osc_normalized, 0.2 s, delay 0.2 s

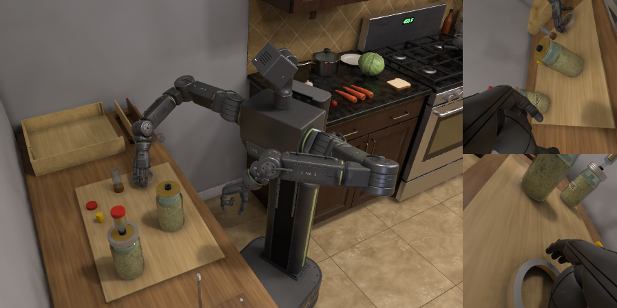R 385 -413 926, 0 0 -100, 75 67 0, 81, tips 13 -25 95, 18 103 95, 3 104 97, -10 104 93, -25 100 76. L 471 119 1143, 31 11 -95, -33 94 0, 24, tips 13 -14 104, 13 -65 106, 6 -36 62, -8 -34 55, -18 -33 50. Camera 1142 681 2004, -61 -52 -60, -65 76 1

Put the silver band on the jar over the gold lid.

[0.000, 0.000, 0.000, 0.000, 0.000, 0.000, -1.00, -0.015, 0.008, 0.002, 0.000, 0.000, 0.000, 0.000, 0.000, 0.000, -0.003, -0.006, 0.006, 0.000, 0.000, 0.000, 0.000, 0.000, 0.000, 0.000, 0.000, 0.000, 0.40, 0.000, 0.000, 0.000, 0.000, 0.000, 0.000, 0.000, 0.000, 0.000, 0.000, 0.000, 0.000, 0.000, 0.000, 0.000]
